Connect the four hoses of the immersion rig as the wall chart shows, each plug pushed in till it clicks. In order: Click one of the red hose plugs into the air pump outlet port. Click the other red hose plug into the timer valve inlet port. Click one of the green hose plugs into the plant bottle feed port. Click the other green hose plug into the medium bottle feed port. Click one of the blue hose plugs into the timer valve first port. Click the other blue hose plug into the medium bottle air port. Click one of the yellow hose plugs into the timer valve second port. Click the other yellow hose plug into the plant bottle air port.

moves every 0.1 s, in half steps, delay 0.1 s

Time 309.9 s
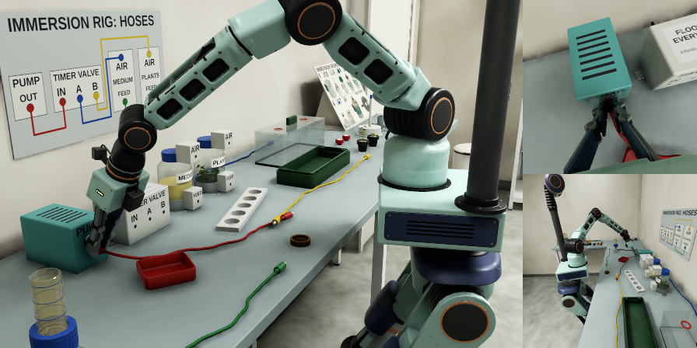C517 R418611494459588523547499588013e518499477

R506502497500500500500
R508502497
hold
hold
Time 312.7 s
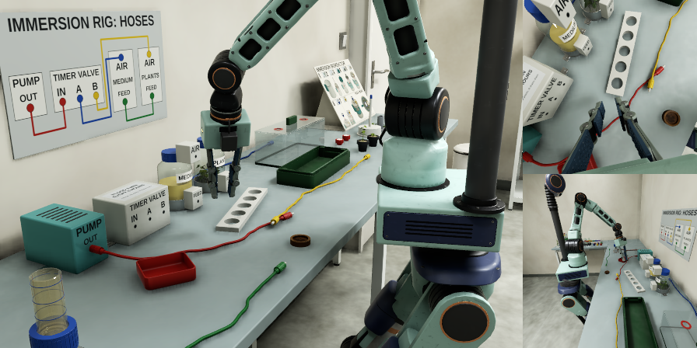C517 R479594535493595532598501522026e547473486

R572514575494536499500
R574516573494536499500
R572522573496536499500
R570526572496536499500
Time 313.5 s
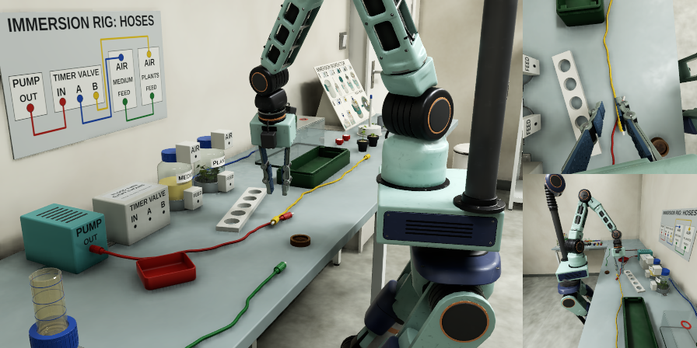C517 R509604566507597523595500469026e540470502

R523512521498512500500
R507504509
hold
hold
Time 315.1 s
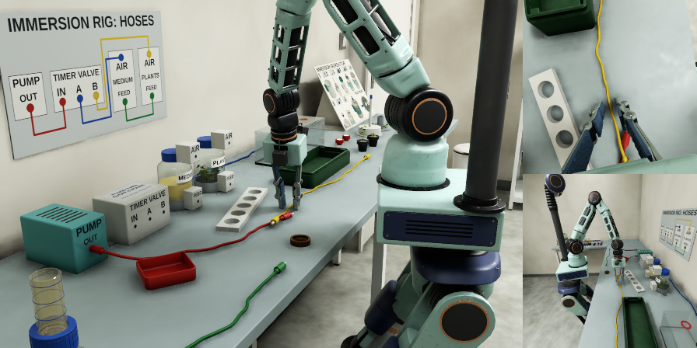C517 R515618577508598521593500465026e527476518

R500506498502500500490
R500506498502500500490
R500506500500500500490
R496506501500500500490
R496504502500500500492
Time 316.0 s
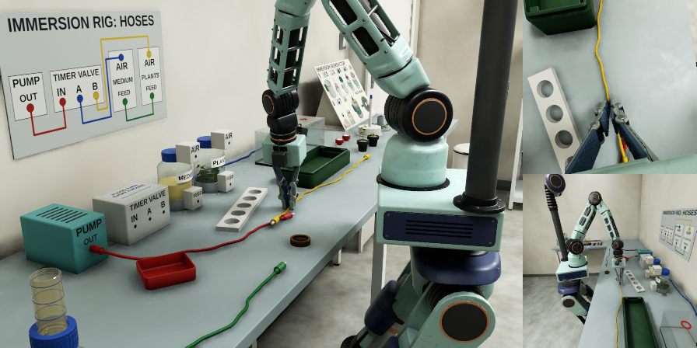C517 R515618577508597521594500465005e526476518

hold
hold
hold
R502490500
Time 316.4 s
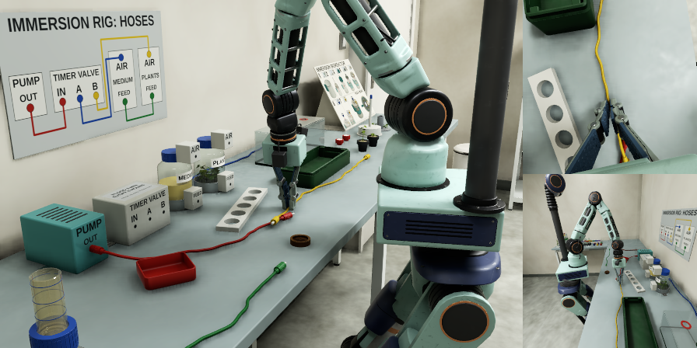C517 R515618577508597521594500465005e526476518

R502468500
R515446504496496499500
R536434514489488493500
R561448522485484490500
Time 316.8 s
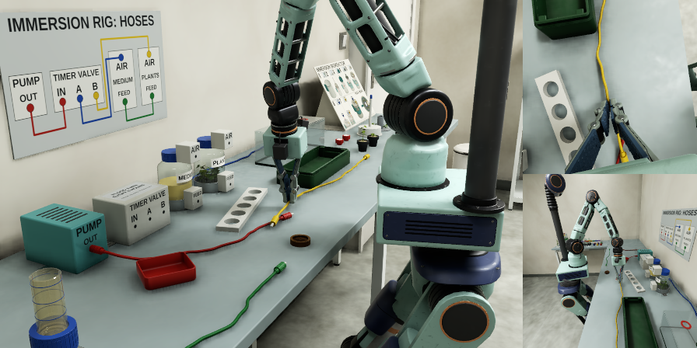C517 R516612577508598520594499466005e532473516

R582480530485484490500
R582514528489486489500
R559538521493490493500
R532548510
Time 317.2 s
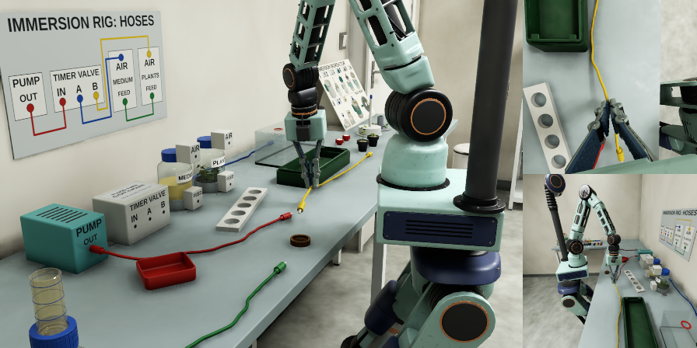C517 R532607583512599510597490478005e540468524

R513544504500498498500
R502528500
hold
R500502500
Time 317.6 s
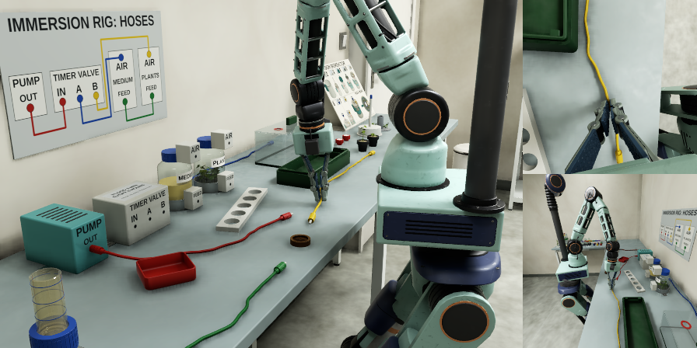C517 R536615584515598509597488480005e534472531

hold
hold
hold
hold
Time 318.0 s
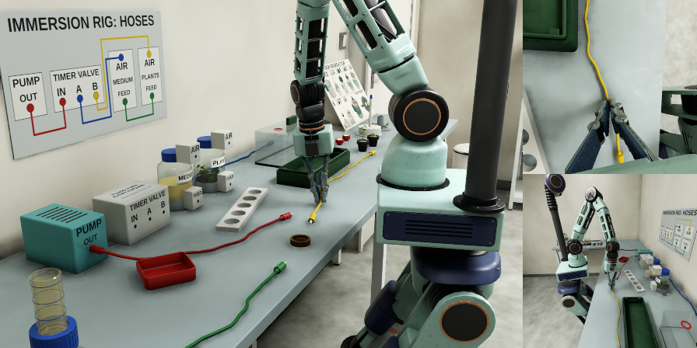C517 R536616584514599510597488480005e534472532

R500500500500500500521
hold
hold
hold
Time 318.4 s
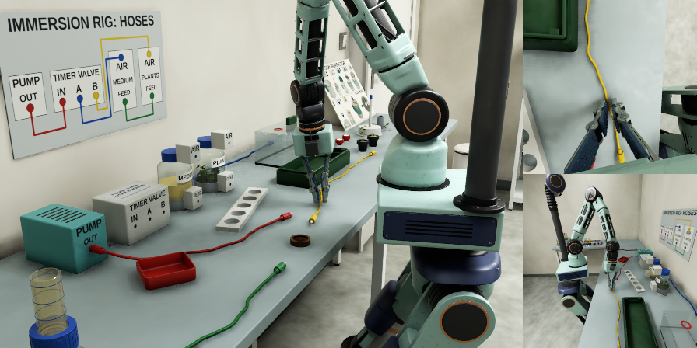C517 R536616584514599510597488480015e534472532

hold
hold
R498488498
R496466497
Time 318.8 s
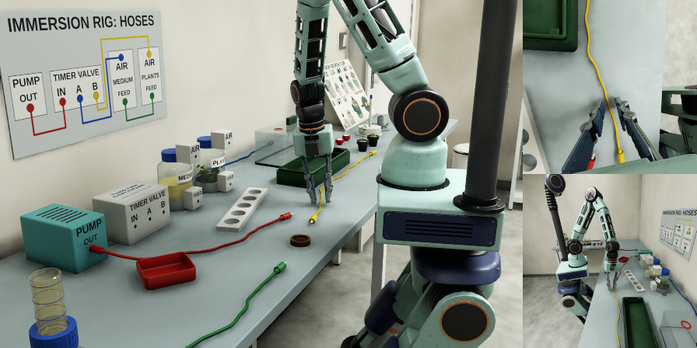C517 R536616584514599510597488480026e534472532

R487450490502504500500
R475444477504512501500
R463454462510520501500
R453478450514528500500
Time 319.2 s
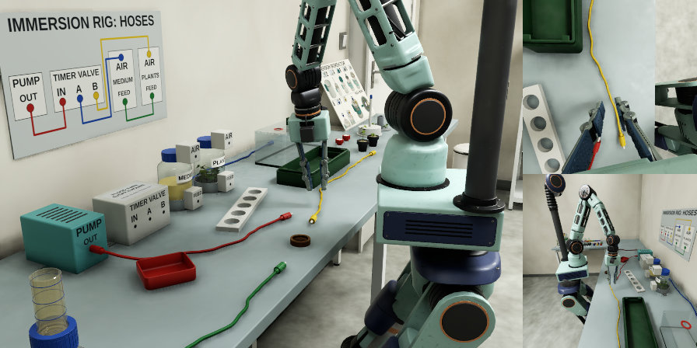C517 R532605580514598511596490474026e541468523

R448496444516532500500e479518416
R448500444516532500500e472528411
R449500446516532500500
R451502446514532498500
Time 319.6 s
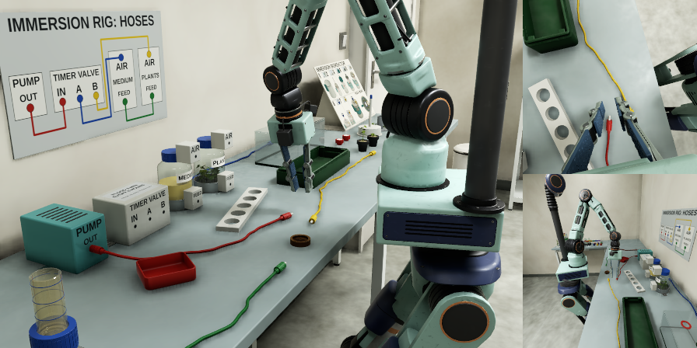C517 R521603568518596520587494452026e539471505

R451502448514532498500
R455500449514530498500
R462500458512524496500
R474500471508518497500
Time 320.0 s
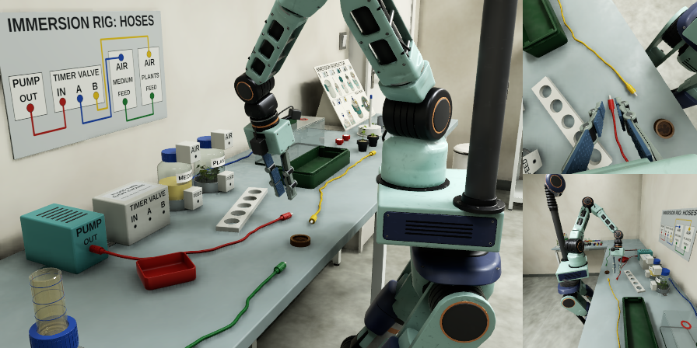C517 R511603557525593526574499432026e533480486

R486500484502510500500
R495500493500504500500
hold
hold
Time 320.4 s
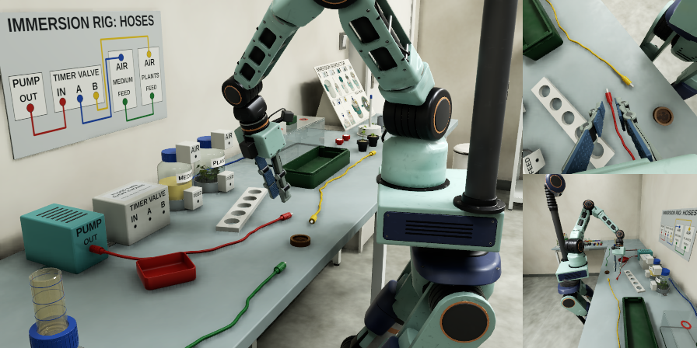C517 R508603554528592527569500428026e531485481

hold
R505516507
R510532515500498500500
R512542519500496500500
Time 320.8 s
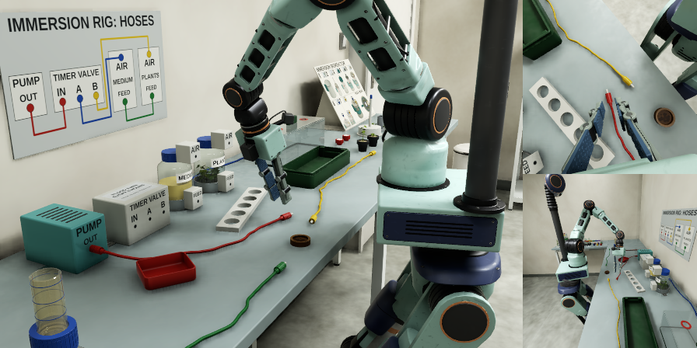C517 R509606555528592527569500428026e530485481

R514544516
R507540511
R503532506
R500526502
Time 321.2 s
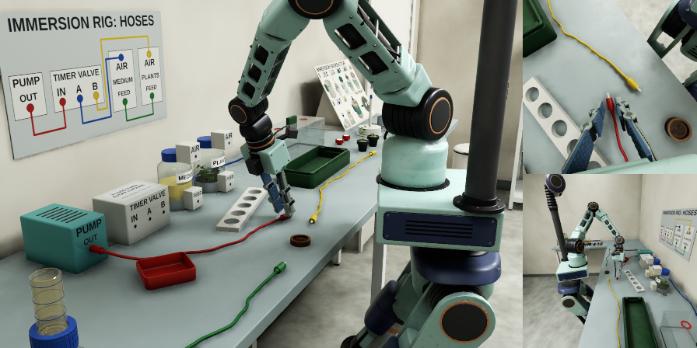C517 R511615558528592527570500429026e523489484

R502522500
R500512500
hold
hold
